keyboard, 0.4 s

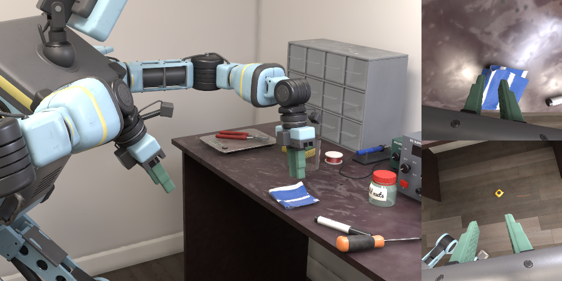R -97 427 1017, 43 87 26, 51 0 -86, 41. L 223 524 1306, 8 98 -17, 43 -19 -88, 22. Camera 1327, 0 32 95, 100 0 0

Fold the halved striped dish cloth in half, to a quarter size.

L> d1 f19 k1
